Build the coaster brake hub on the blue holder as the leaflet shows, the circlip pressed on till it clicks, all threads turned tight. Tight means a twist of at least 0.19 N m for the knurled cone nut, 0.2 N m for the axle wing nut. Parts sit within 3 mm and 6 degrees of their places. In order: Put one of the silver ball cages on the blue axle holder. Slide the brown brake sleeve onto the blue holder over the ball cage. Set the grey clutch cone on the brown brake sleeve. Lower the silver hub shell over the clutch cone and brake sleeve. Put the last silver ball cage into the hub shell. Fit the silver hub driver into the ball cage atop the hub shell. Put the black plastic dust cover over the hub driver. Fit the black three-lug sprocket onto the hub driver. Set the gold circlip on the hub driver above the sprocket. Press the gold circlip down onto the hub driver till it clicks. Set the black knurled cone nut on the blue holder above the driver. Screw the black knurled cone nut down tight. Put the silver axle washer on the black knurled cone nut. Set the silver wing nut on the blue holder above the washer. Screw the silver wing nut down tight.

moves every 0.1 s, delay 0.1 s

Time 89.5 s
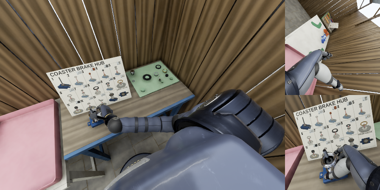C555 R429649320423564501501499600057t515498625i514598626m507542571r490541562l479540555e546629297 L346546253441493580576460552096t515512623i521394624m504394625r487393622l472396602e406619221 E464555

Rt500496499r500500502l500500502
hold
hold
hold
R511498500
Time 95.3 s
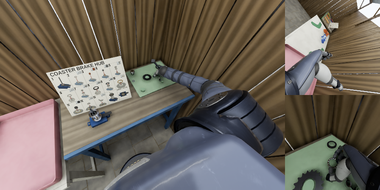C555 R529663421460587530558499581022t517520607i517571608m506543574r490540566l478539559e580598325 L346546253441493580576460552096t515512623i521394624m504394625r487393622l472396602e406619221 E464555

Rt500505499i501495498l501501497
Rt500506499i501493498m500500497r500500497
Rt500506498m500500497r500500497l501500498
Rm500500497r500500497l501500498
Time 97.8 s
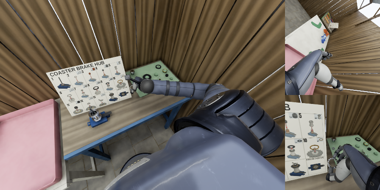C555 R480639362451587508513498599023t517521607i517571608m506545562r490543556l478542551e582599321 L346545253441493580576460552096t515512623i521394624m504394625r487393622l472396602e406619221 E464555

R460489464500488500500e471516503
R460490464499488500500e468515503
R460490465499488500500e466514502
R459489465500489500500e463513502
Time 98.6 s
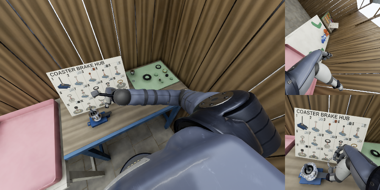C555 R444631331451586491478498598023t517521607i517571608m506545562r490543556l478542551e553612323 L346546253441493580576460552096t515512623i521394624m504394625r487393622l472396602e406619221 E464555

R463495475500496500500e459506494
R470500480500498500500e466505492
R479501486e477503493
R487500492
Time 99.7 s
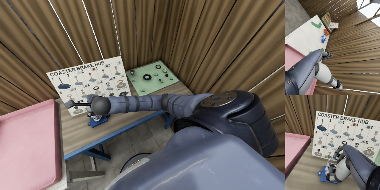C555 R426629319451587488473499596023t517521607i517571608m506545562r490543556l478542551e531615320 L346546253441493580576460552096t515512623i521394624m504394625r487393622l472396602e406619221 E464555

R502506500500501500500
R501510500
R500515500500500500500
R500518500
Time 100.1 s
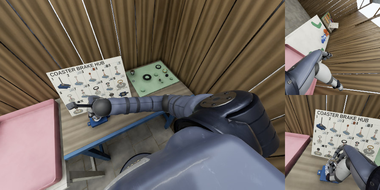C555 R427632319451587488474499597023t517521607i517571608m506545562r490543556l478542551e532616318 L346546253441493580576460552096t515512623i521394624m504394625r487393622l472396602e406619221 E464555

R500517500
R500514500
R500511500
R500508500
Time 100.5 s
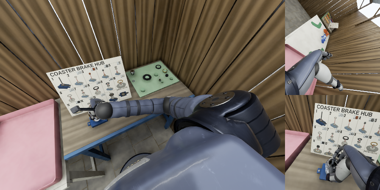C555 R427639319451587488474499596023t517521607i517571608m506545562r490543556l478542551e534618316 L346546253441493580576460552096t515512623i521394624m504394625r487393622l472396602e406619221 E464555

R501504500
R501501500500499500500
hold
hold
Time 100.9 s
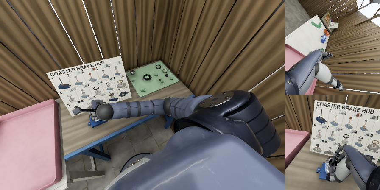C555 R427642319452587488473499596023t517521607i517571608m506545562r490543556l478542551e535619316 L346546253441493580576460552096t515512623i521394624m504394625r487393622l472396602e406619221 E464555

R500500500500502500500t500504499i501495498e498499502
R500500500500503500500t500501500i500498500
Rt500499500i500501500
R501499500t500498500i500502500
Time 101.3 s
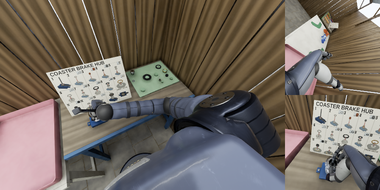C555 R427641319451587489475499597023t517521607i517571608m506545562r490543556l478542551e534618316 L346546253441493580576460552096t515512623i521394624m504394625r487393622l472396602e406619221 E464555

R504493501t499496500i499504500
R509487502t499496500i499506500m500499504r500498502l500499501
R519485505m500499506r500498506l501498505
R526487508i500502499m500500506r500499505l501499504
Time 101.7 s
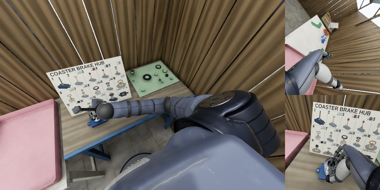C555 R429639319451587489475499597028t516517607i516575608m506545563r490542556l478542551e535618317 L346546253441493580576460552096t515512623i521394624m504394625r487393622l472396602e406619221 E464555

R527490510m500500506r500500503l501498504
R523492512t500501500m500500505r500500505l501498503
R515495510m500499505e516492508
R508497508r500500504l500500502
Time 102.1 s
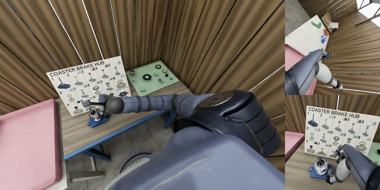C555 R440634323451587489475499597030t516516607i516577607m506544571r490540562l479539556e546616320 L346545253441493580576460552096t515512623i521394624m504394625r487393622l472396602e406619221 E464555

hold
Rl500501501
Rl501500501
hold
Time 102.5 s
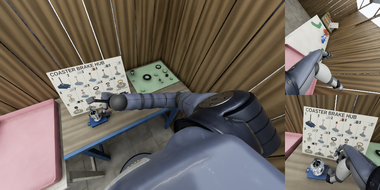C555 R442633325451587489475499597029t516517607i516577607m506543574r490541566l479539559e548614322 L346546253441493580576460552096t515512623i521394624m504394625r487393622l472396602e406619221 E464555

hold
Rt501498504i499503506
Rt502491512i498512514
Rt502481516i499522516
Rt497477512i500523509
Rt499481504
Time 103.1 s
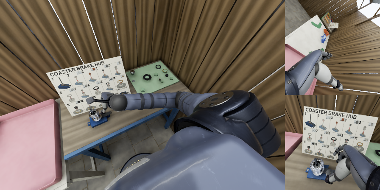C555 R442633325451587489475499597045t518507619i514591622m506543574r490541566l479539559e548614322 L346546253441493580576460552096t515512623i521394624m504394625r487393622l472396602e406619221 E464555

Rt499491499i501505499
Rt500496499
hold
R501500500
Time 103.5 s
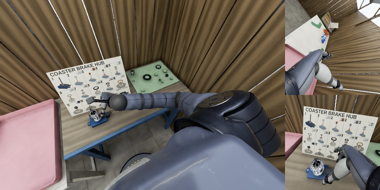C555 R442633325451587489475499597070t516489623i515605624m506543574r490541566l479539559e548614322 L346546253441493580576460552096t515512623i521394624m504394625r487393622l472396602e406619221 E464555

hold
hold
hold
R511501502500503501500t500504501i500489502
R524504505500506502500t500511501i500482502
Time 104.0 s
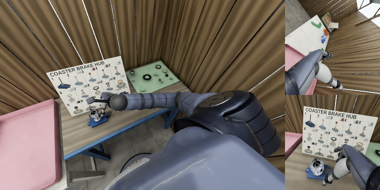C555 R442633325451587489475499597072t515488623i515606624m506543574r490541566l479539559e549614322 L346546253441493580576460552096t515512623i521394624m504394625r487393622l472396602e406619221 E464555

R537506507501509504500i500484501
R547507509501513505500t499513500i499488500e548495489
R551508510501515506500t499512500i499495500e551492487
R550509512501516507500t500512500i500495500e549490484
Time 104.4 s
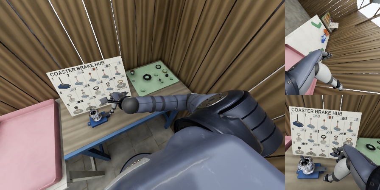C555 R457635329446584497489497599050t515500624i515587625m506543574r490541566l479539559e564613318 L346546253441493580576460552096t515512623i521394624m504394625r487393622l472396602e406619221 E464555

R547509515501517507500t500503500i500496500e544487485
R543508521502517507500t501506500i501491499m500500497r500500498l500501498e537484488
R536508531502517506500t500499500i500499500m499500500r500499500l500501500e528484493
R529508541501516506500t500506500i500496500m500500499r500500499
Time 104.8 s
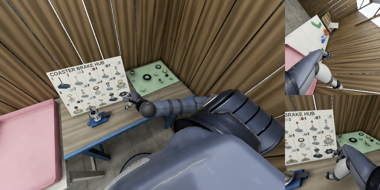C555 R478639336438577513515495599037t515510624i515580625m506543574r490541566l479539559e584607312 L346545253441493580576460552096t515512623i521394624m504394625r487393622l472396602e406619222 E464555

R520507548501514505500t500501500i500504500m500500502r500500501
R513507551501512504500t500501500l500500501
R509505552501512504500m500500501e495499508
R508505551501511504500
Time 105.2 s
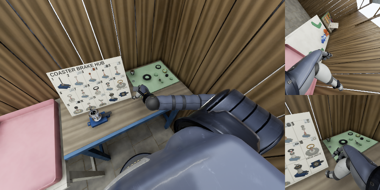C555 R487642357436572528536496593034t515513624i515580625m506543574r490540566l479539559e589603312 L346546253441493580576460552096t515512623i521394624m504394625r487393622l472396602e406619221 E464555

R507504552501510504500
R505505552501510503500
R503504552501509503500e482505511
R501504553500507503500e480503513
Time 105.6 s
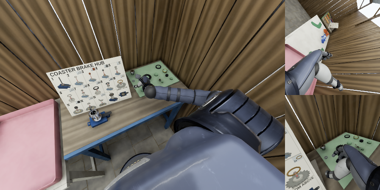C555 R491644380438568539550497586035t515512624i515581625m506543574r490540566l478539560e584605315 L346545253441493580576460552096t515512623i521394624m504394625r487393622l472396602e406619221 E464555

R498504552500506502500e476504513
R497503549501505501500e474504513
R496502542501504501500e475502513
R496502535500503501500
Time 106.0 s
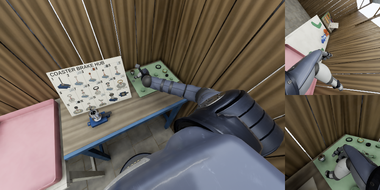C555 R491645404439565545558499581035t515512624i515581625m506543574r490540566l478539560e574606321 L346546253441493580576460552096t515512623i521394624m504394625r487393622l472396602e406619221 E464555

R497501524500502501500
R498501514500502500500
R499501506
hold
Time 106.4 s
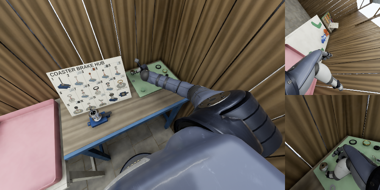C555 R490646415440564547561500579035t515512624i515581625m506543574r490540566l478539560e567606324 L346546253441493580576460552096t515512623i521394624m504394625r487393622l472396602e406619221 E464555

hold
hold
R494505503
R488511507
R484514509
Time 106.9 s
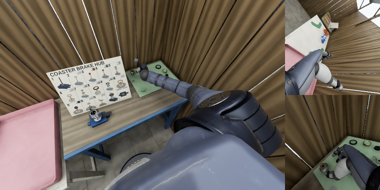C555 R489647417440564548562499579035t515512624i515581625m506543574r490540566l478539560e565607325 L346546253441493580576460552096t515512623i521394624m504394625r487393622l472396602e406619221 E464555

R485513509t500505500i500496500
R487512508i500495500
R490509507t500505500i500495500
R493508505t500504500i500495500
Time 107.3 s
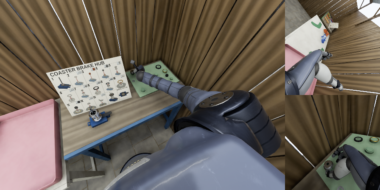C555 R483653420440565547562499579030t515516624i515578625m506543574r490540566l478539560e555609326 L346546253441493580576460552096t515512623i521394624m504394625r487393622l472396602e406619221 E464555

R495506504t500504500
R497503503t500504500i500496500
Rt500504500i500496500
Rt500504500i500496500
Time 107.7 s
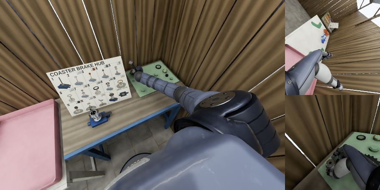C555 R480656422440564547562499579024t515520625i515574625m506543574r490540566l478539560e551610326 L346546253441493580576460552096t515512623i521394624m504394625r487393622l472396602e406619221 E464555

R500500499t500499500i500496500
Ri500496501
hold
R500500500t500506499i500497499
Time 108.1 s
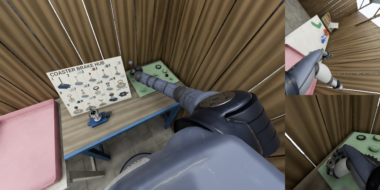C555 R480656422440564548562499579021t515521625i515570626m506543574r490540566l478539560e551610326 L346546253441493580576460552096t515512623i521394624m504394625r487393622l472396602e406619221 E464555

Rt501512498i501492497m500500497r500500497l501500498
Rt500512498
Ri501492498m500500497r500500497l501500497
R500498500m500500497r500500497
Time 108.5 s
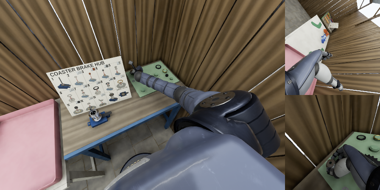C555 R480656422440564548562499579018t516523624i516568625m506543572r490540564l479539558e551610326 L346546253441493580576460552096t515512623i521394624m504394625r487393622l472396602e406619221 E464555

R500489500m500500497l501500498
R501478498m500500497r500500497l500500498e512493505
R502469486501499500500e522492503
R504467472500498500500t502511498i501490498m500500497r500501497l500500498
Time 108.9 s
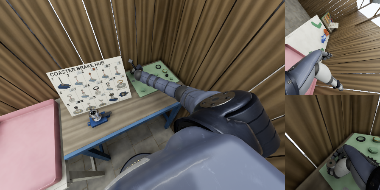C555 R480651422440564548562499579017t514524624i516568625m506544568r490540561l479540555e553608327 L346546253441493580576460552096t515512623i521394624m504394625r487393622l472396602e406619221 E464555

R505469461500497500500t502513497i501488497m500500497l500501498
R505471456500497500500t502515497i501486497m500500497r500501497l500501498
R505474453500497501500t503517496i502484496m500501497l500501498e530495492
R503477451500496501500t503518495i503482494r500501498e527494493
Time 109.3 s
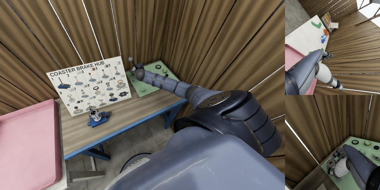C555 R482637406439564546559499581017t515524624i515568625m506544565r490541558l478540553e566607324 L346546253441493580576460552096t515512623i521394624m504394625r487393622l472396602e406619221 E464555

R501481450500495500500t503520494i503479493l500501499e523496492
R500484449500495500500r500502499e519498491
R498489447500494500500i503481494e516499490
R496494447500493500500e513501489
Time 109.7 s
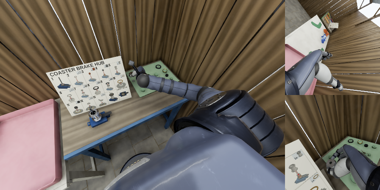C555 R482628384436564542554499584017t515524624i515568625m506545563r490542556l478541551e577605321 L346545253441493580576460552096t515512623i521394624m504394625r487393622l472396602e406619221 E464555

R494498447500492500500e509504488
R492500447500492500500e506506488
R491500447500492500500
R489499447500491500500
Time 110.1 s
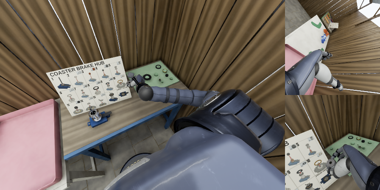C555 R480627361432564535544499590017t516525624i516568625m506545563r490543556l478542551e581606316 L346546253441493580576460552096t515512623i521394624m504394625r487393622l472396602e406619221 E464555

R483499451500490500500
R474499456499489500500e484516494
R464498465499487500500e474515500
R456496473500486500500e467515502
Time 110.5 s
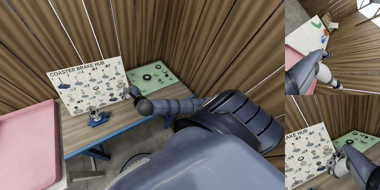C555 R471627339427564524531499595017t516525624i516568625m506545563r490543556l478542551e577613311 L346546253441493580576460552096t515512623i521394624m504394625r487393622l472396602e406619222 E464555

R451495479500486500500e462513504
R450494482500487501500e459510506
R451491484500488501500e457508507
R454490485500490500500e455506505
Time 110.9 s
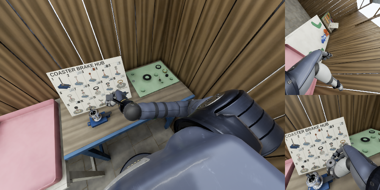C555 R451625328424564509511499599017t516525624i516568625m506545563r490543556l478542551e560619312 L346546253441493580576460552096t515512623i521394624m504394625r487393622l472396602e406619221 E464555

R460493485e459505500
R469498485500498500500
R479500488
R488500492
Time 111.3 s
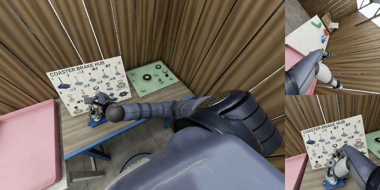C555 R433622321423564502501499600017t516525624i516568625m506545563r490543556l478542551e543621312 L346546253441493580576460552096t515512623i521394624m504394625r487393622l472396602e406619221 E464555

R495500496
hold
hold
hold
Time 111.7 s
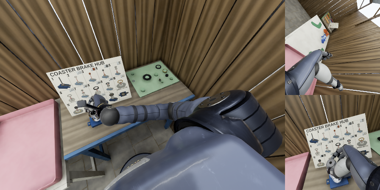C555 R429622319423564502501499600017t516525624i516568625m506545563r490543556l478542551e538622311 L346546253441493580576460552096t515512623i521394624m504394625r487393622l472396602e406619221 E464555

hold
R500500499
R501502499
R501507499500501500500
R500512500
R500519500
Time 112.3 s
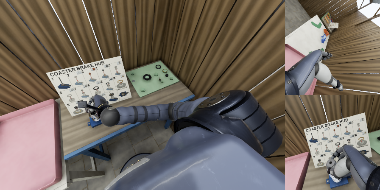C555 R429624319423564502502499600017t516525624i516568625m506545563r490543556l478542551e539623310 L346546253441493580576460552096t515512623i521394624m504394625r487393622l472396602e406619221 E464555

R501524500500499500500e510501498
R501523500e509500500
R500519500
R500514500
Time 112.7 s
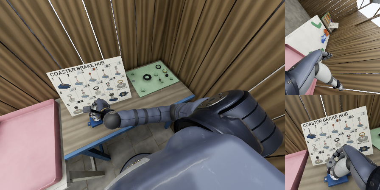C555 R429633319423564502501499600017t516525624i516568625m506545563r490543556l478542551e542623309 L346546253441493580576460552096t515512623i521394624m504394625r487393622l472396602e406619221 E464555

R500509500500499500500
R501505500
R501501500
hold
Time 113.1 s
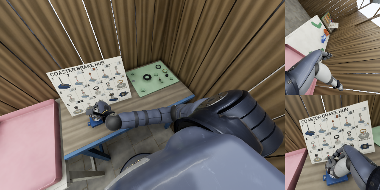C555 R429638319423564501500499600016t516525624i516568625m506545563r490543556l478542551e544624308 L346546253441493580576460552096t515512623i521394624m504394625r487393622l472396602e406619221 E464555

hold
R500500500t502519495i502482495
Rt502515497i501489498
Rt500499502i499504502m500500503r500499501
Rt499477502i499522502m500499507r500497503l500500501
Rt499468500i499534499m500499509r500499505l501498505
Rt499468497i500530496m500499508r500499508l501498507
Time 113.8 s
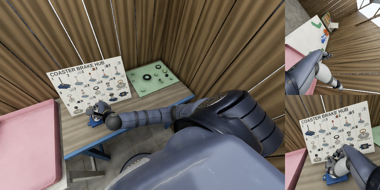C555 R429638319423564501500499600025t516520626i515575627m506544566r490542557l478542551e544624308 L346546253441493580576460552096t515512623i521394624m504394625r487393622l472396602e406619221 E464555

Rm500500505
Rr500499505l500499504
Ri500502500l500500502
Rl500500501
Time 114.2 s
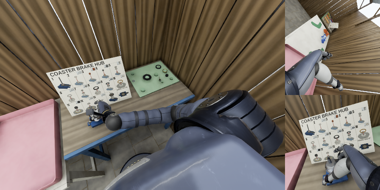C555 R429638319423564501500499600070t515489623i515605624m506543574r490540565l479539559e544624308 L346546253441493580576460552096t515512623i521394624m504394625r487393622l472396602e406619221 E464555

hold
hold
R506497500
R516493500i500499500
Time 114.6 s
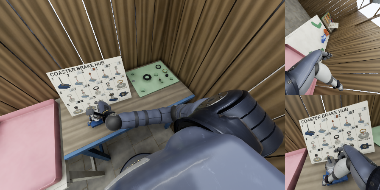C555 R429638319423564501500499600072t515488623i515606624m506543574r490540566l479539560e544624308 L346546253441493580576460552096t515512623i521394624m504394625r487393622l472396602e406619221 E464555

R526491502t500508502i500491502
R532490504t500511501i500485501e529492508
R534493514499501499500t500512501i500484496e533488512
R534500528499503498500t500510498i500488491e535484513
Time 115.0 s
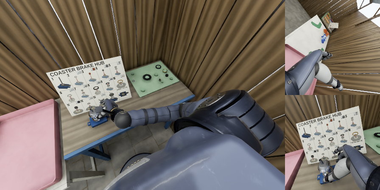C555 R441634321423564501501499600056t515497625i515593625m506543574r490540566l479539560e553622310 L346546253441493580576460552096t515512623i521394624m504394625r487393622l472396602e406619222 E464555

R533505537499504498500t500510493e534481514
R532506539499505498500t500509490i500497493e532479513
R532506540499505497500t500503494i500498496e529478512
R533506540499506496500t500503494e526478510
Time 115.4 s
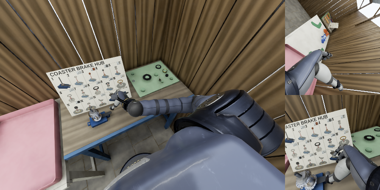C555 R456636336426567505507501600038t515510617i515583615m506543574r490540566l479539560e568614315 L346546253441493581576460552096t515512623i521394624m504394625r487393622l472396602e406619221 E464555

R533507539499507495500t500504499i500496500m500500499r500500499e524479509
R532506539499507495500t499502497i500500499m500501500r499500500e522479508
R532506540499506496500t500500498i500501500m499500500e520478508
R533506540499506496500t500499498m500500501e519478507
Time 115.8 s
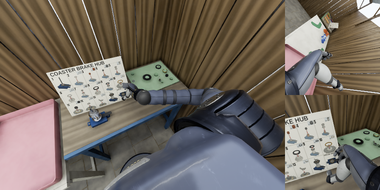C555 R471639354431572511517501599035t515512614i515581613m506544574r490540566l479539560e579604319 L346546253441493580576460552096t515512623i521394624m504394625r487393622l472396602e406619221 E464555

R533506540499507496500e516480506
R532506539499507496500e514481505
R532506539499506496500e512482505
R532506539499506496500e510483505
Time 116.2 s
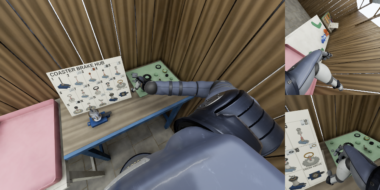C555 R486642372437576516526502596036t515512612i515582614m506544575r490540566l478539560e587595322 L346546253441493580576460552096t515512623i521394624m504394625r487393622l472396602e406619221 E464555

R532506539499507495500
R533505540499507495500
R533506540499507496500
R532506539499506496500
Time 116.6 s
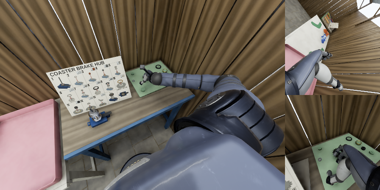C555 R501644389444580520536502593036t515512612i515582614m506544575r490540566l478539560e590588324 L346545253441493580576460552096t515512623i521394624m504394625r487393622l472396602e406619221 E464555

R532506539499506496500
R533505540499507496500e497493506
R532506539499507495500e494495507
R532506539499507495500e492499507
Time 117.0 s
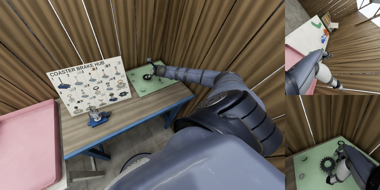C555 R516648407451584524545501589036t515512612i515582614m506544575r490540566l478539560e590586326 L346546253441493580576460552096t515512623i521394624m504394625r487393622l472396602e406619221 E464555

R532507539499506496500
R532506540499506496500
R532505539499506496500
R531506538499505497500
